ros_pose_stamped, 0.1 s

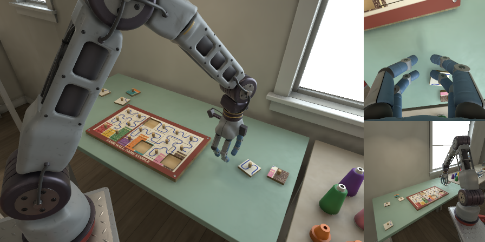R 335 -521 62, 0 1 -100, 40 -92 -1, 24, tips 18 -20 147, 18 20 147, -18 19 147, -18 -19 147. Base. Camera -123 -160 604, 74 -32 -59, -39 -92 1
pose: {position: {x: 0.3353, y: -0.5210, z: 0.0615}, orientation: {x: -0.979, y: -0.203, z: -0.001, w: 0.003}}
gripper: {position: 0.0243}
thumb: {thumb_x: 0.0181, thumb_y: -0.0203, thumb_z: 0.1468}
index: {index_x: 0.0184, index_y: 0.0200, index_z: 0.1467}
middle: {middle_x: -0.0184, middle_y: 0.0195, middle_z: 0.1467}
ring: {ring_x: -0.0184, ring_y: -0.0193, ring_z: 0.1470}
base: {forward: 0.0000, left: 0.0000, turn_left: 0.000}

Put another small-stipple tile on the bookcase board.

pose: {position: {x: 0.2935, y: -0.5666, z: 0.0605}, orientation: {x: -0.987, y: -0.160, z: -0.001, w: 0.003}}
gripper: {position: 0.0242}
index: {index_x: 0.0184, index_y: 0.0196, index_z: 0.1463}
middle: {middle_x: -0.0184, middle_y: 0.0190, middle_z: 0.1460}
ring: {ring_x: -0.0184, ring_y: -0.0196, ring_z: 0.1470}
base: {forward: 0.0001, left: 0.0001, turn_left: 0.000}
